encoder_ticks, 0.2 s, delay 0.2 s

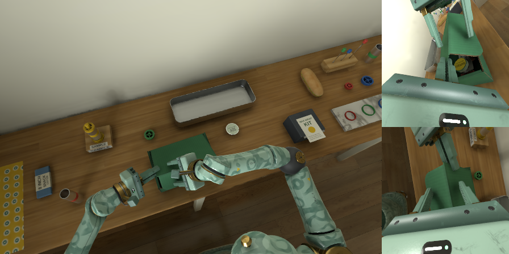R joints 117 1 -71 93 -126 90 -36, 506 166 154, 28 55 -79, 91 10 39, 65. L joints 112 84 -86 119 -43 43 -130, 532 227 147, 40 -88 -26, -53 1 -85, 4. Torso joints 149. Base. Camera 291 159 962, 42 -10 -90, -23 -97 0
3382,2065,1242,3108,617,3072,1644,65,3320,3003,1067,3398,1561,2533,568,4,149,0,0,2048

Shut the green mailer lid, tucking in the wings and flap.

3375,2066,1240,3099,617,3061,1631,64,3317,3000,1068,3394,1571,2535,562,3,149,0,0,2048
